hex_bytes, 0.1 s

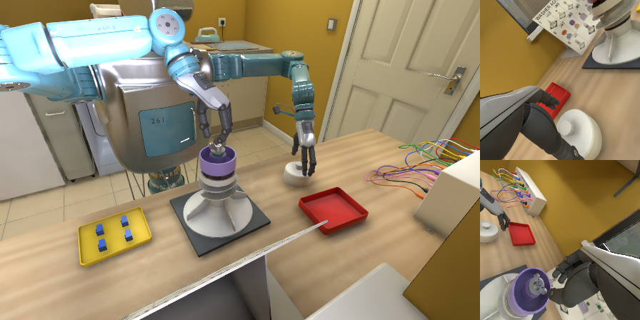R -49 259 485, 0 100 0, 82 0 -57, 20, tips 15 29 125, 24 64 126, 6 64 125. L 222 447 669, 1 100 0, -16 0 99, 96, tips 15 12 123, 21 -106 124, 4 -106 125. Base. Camera 1328, 2 56 83, 100 -4 0

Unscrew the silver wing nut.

800800800800800800CC58008008008008008008008008008467E5728800800800000800800800800800800800800800800800800
